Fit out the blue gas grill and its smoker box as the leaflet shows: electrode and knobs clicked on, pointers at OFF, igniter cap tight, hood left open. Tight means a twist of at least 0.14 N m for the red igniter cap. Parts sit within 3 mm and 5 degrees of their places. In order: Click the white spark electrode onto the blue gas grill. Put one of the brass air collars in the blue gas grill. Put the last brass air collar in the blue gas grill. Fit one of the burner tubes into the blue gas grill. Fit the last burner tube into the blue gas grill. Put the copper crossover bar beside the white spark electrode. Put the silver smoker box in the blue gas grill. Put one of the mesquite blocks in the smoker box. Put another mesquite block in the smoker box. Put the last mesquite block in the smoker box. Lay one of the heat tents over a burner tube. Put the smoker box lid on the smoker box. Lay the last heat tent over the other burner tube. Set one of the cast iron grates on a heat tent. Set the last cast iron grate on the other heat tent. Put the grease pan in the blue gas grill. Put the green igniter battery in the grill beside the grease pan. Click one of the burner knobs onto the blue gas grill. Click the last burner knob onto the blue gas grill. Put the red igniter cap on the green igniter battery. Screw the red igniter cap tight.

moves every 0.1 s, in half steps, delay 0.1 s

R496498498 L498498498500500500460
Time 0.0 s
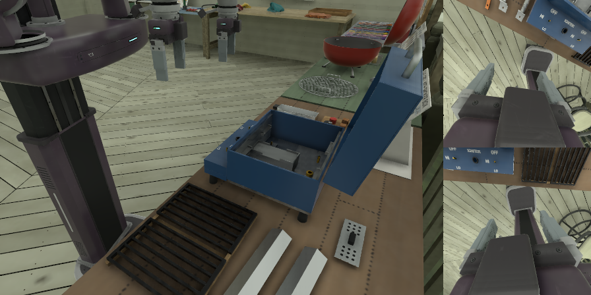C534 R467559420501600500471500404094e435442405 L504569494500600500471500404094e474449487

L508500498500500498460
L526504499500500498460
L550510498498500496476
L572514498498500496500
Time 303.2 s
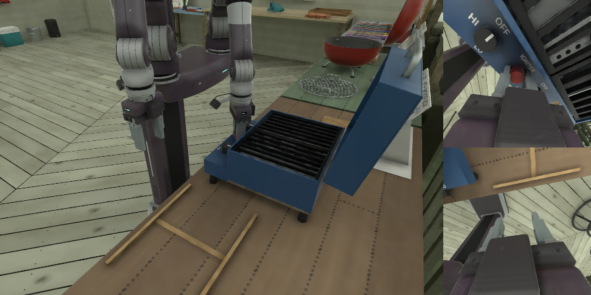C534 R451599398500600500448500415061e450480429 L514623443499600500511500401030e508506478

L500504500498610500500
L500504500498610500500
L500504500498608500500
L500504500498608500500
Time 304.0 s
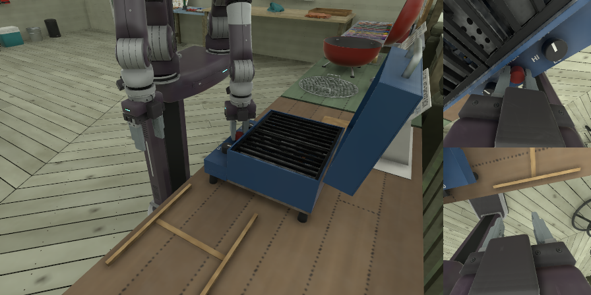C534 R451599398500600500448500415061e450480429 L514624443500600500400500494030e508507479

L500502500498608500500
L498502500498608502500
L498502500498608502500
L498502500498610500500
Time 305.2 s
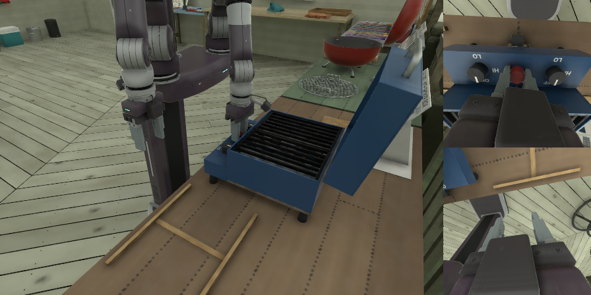C534 R451599398500600500448500415061e450480429 L515624443500600500571500571030e508507479

L498500502498538502500
L498500502498514502500
hold
hold
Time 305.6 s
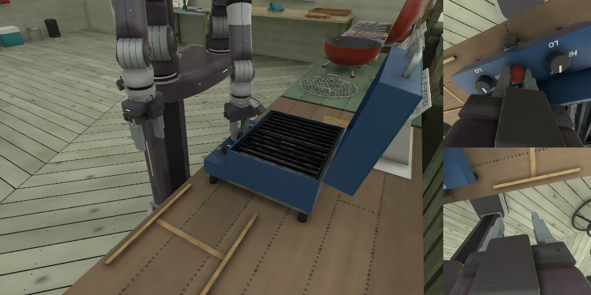C534 R451599398500600500448500415061e450479429 L515624443500600500589500546030e508507479

L498500502500500502512
hold
hold
L500500502498500500500
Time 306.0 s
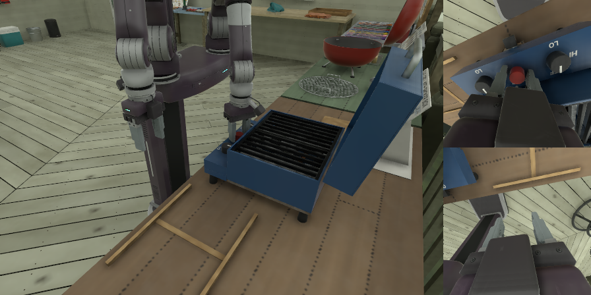C534 R451599398500600500448500415061e450479429 L514624443500600500589500546042e508507479

L502498502498490500500
L500498502500472500500
L500498502500446500500
L500500502500420500500
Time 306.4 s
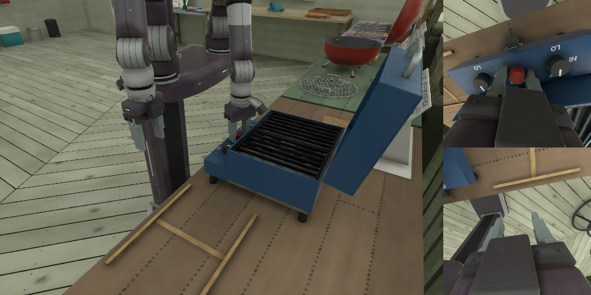C534 R451599398500600500448500415061e450479429 L514624443500600500581500558042e508507479

L500498502500404500500
L500498502500398500500
L500498502500398500500
L500500502500398502500
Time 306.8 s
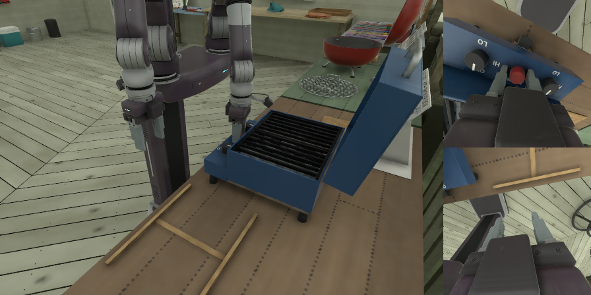C534 R451599398500600500448500415061e450479429 L514624443500600499523501597042e508507479

L500500502500398502500
L500498502502398500500
L500498502502398500500
L500498502500398500500
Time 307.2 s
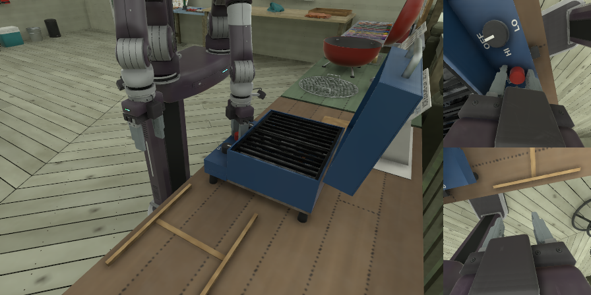C534 R451599398500600500448500415061e450479429 L515624443500600500449500586042e508507479

L500500502500398500500
L500498504500398500500
L500498504500398500500
L498498502500398502500
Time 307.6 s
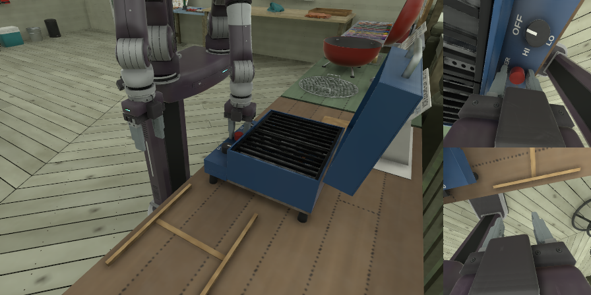C534 R451599398500600500448500415061e450479429 L515624443500600499404500527042e508507479

L498500502500398502500
L500500502500398500500
Re500500500 L500498502500398500500e500496492
L500498502500398502500
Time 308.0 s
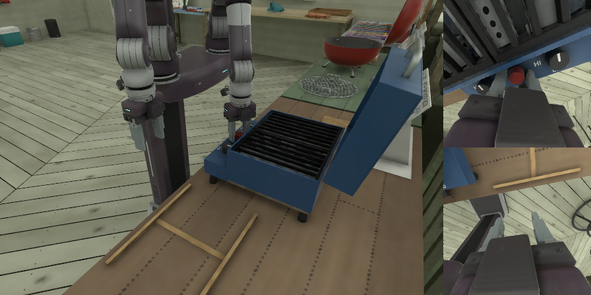C534 R451599398500600500448500415061e450479429 L514624443500600499412500453042e508507479

L500498502500398502500
L500500502500398500500
L500498502500398500500
L500498502500398500500
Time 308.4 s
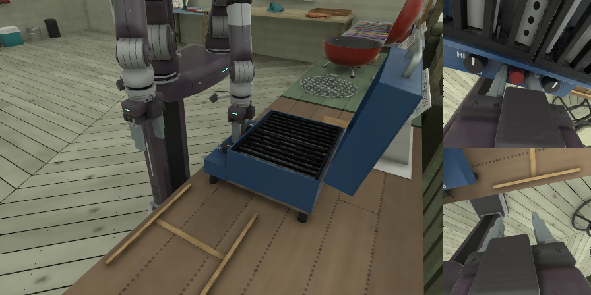C534 R451599398500600500448500415061e450480429 L514624443500600500469500405042e508507478

L500498502500408500500
L500498502500428500500
L500498502500452500500
L500498502500478500500
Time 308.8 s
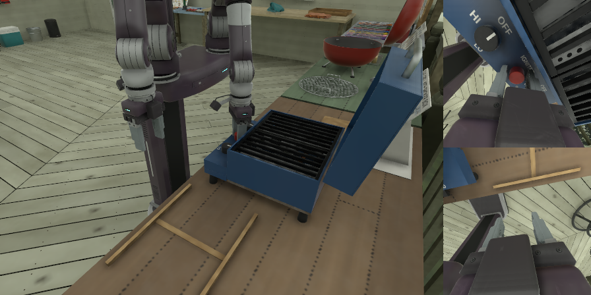C534 R451599398500600500448500415061e450479429 L514624443500600500530500405042e508507478

hold
hold
L500500502498500500460
L500500502498500500460
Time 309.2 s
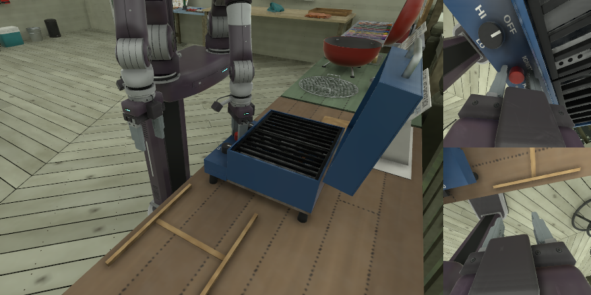C534 R451599398500600500448500415061e450479429 L514624443500600500535500406042e508507478

L500498502500500500464
hold
L500498500500504500500
L500498500500520500500
L500498502500540500500
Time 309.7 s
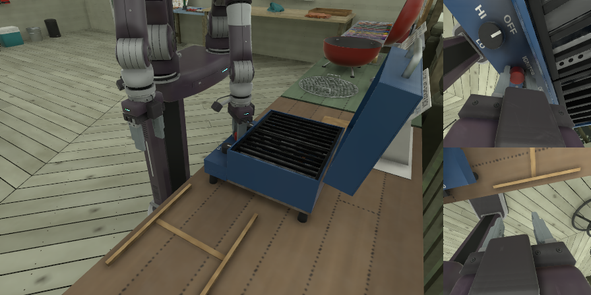C534 R451599398500600500448500415061e450480429 L514624443500600500535500406030e508507478

L500498502500568500500
L500498500500590500500
L500498500498600500500
L500498500498602500500
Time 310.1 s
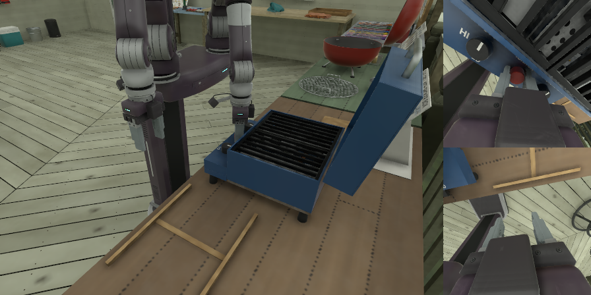C534 R451599398500600500448500415061e450480429 L514624443500600500488500401030e508507478

L500498500500602500500
L500498500498602500500
L500496500498602500500
L500496500498602500500
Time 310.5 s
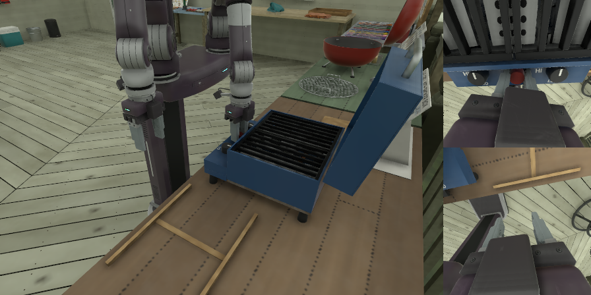C534 R451599398500600500448500415061e450480429 L514624443500600500423499437030e508507478

L500496500498604500500
L500496500498602500500
L500496500498602500500
L500496500498602500500
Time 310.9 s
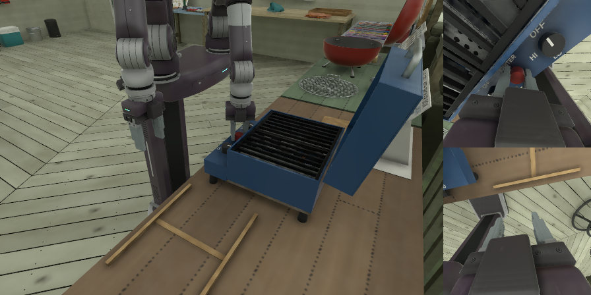C534 R451599398500600500448500415061e450480429 L514624443500600500400500508030e508507478

L500496500498602500500
L500496500498602500500
L500496500498602500500
L500496500498602500500
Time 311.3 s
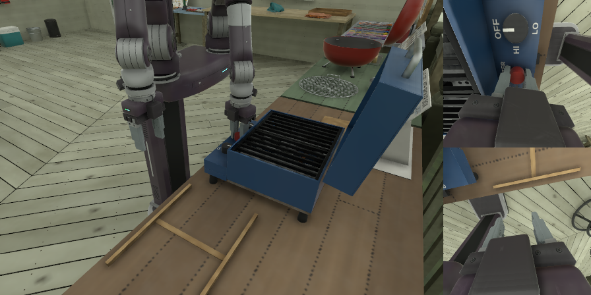C534 R451599398500600500448500415061e450480429 L515624443500600500434500575030e508507478

L498496500498602500500
L498496500498602500500
L498496500498602500500
L498496500498602500500
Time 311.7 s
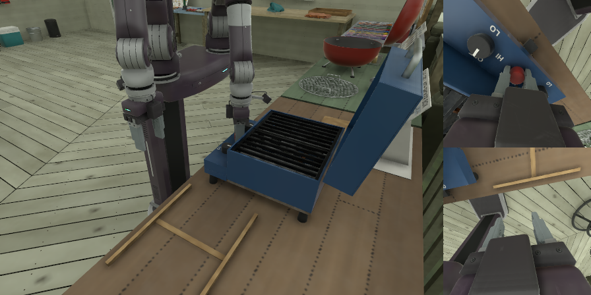C534 R451599398500600500448500415061e450480429 L515624443500600500505500600030e508507478

L500496500498602502500
L500496500498600502500
L500496502498584500500
L500494502498562500500
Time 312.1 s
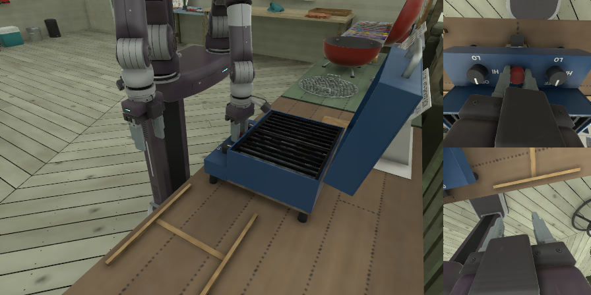C534 R451599398500600500448500415061e450480429 L515625443500600500572500569030e508507478

L500494502498534500500
hold
hold
L500494500498500502512
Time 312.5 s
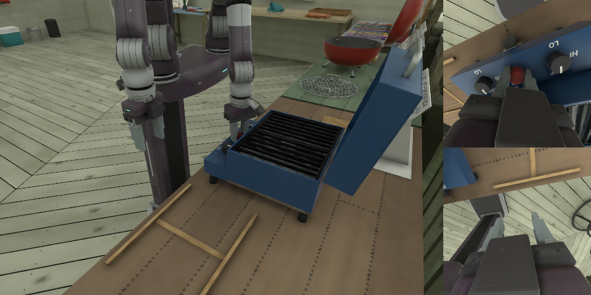C534 R451599398500600500448500415061e450479429 L515625443500600500589500545030e508507478

hold
L498498504
hold
L500500504500496500500
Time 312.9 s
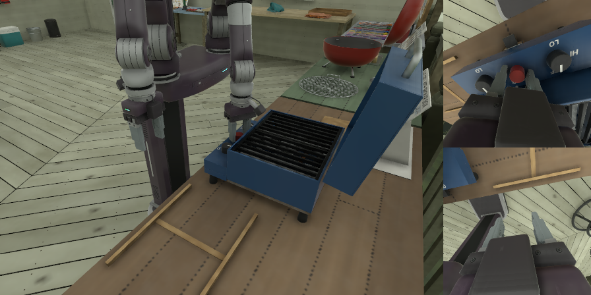C534 R451599398500600500448500415061e450479429 L514624443499600499589501545042e509507479

L500498504500480500500
L500498502500460500500
L500498502500432500500
L500500502502410500500
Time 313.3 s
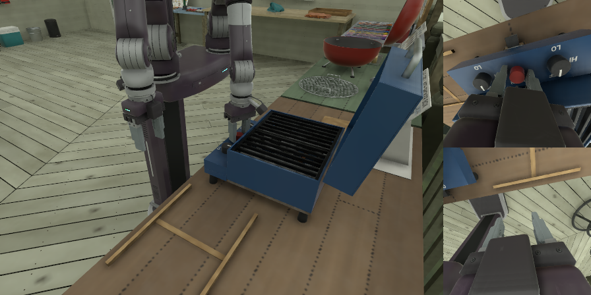C534 R451599398500600500448500415061e450480429 L514624443499600499581501558042e508507479

L500500502502400500500
L500498502500398500500
L500498502500398500500
L500498504500398500500
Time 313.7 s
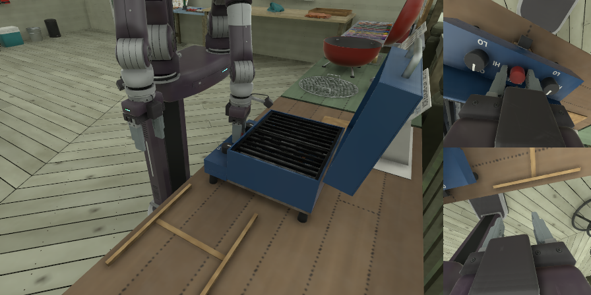C534 R451599398500600500448500415061e450480429 L514624443500600499523501597042e508507479

L500498502500398500500
L500498502500398500500
L500498502500398502500
L500498502500398502500
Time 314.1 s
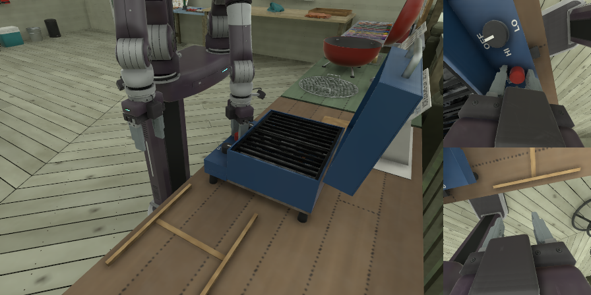C534 R451599398500600500448500415061e450480429 L515624443500600499449501586042e508507479

L500498502502398500500
L500500502502398500500
L500500502500398500500
L500498502500398500500
